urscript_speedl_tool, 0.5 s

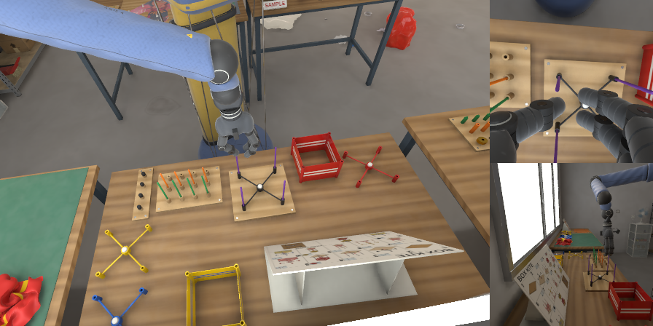R -57 673 554, 7 100 7, 99 -7 12, 14, tips 0 -19 176, 15 17 178, -15 17 178. Base. Camera 869, -5 80 60, 100 7 0

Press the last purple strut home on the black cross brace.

speedl(in_tool([0.030, -0.002, 0.016, 0.00, 0.00, 0.00]), a=5)
rq_move(232)
set_thumb([0.000, 0.000, 0.000])
set_index([0.000, 0.000, 0.000])
set_middle([0.000, 0.000, 0.000])
set_base([0.000, 0.000, 0.000])
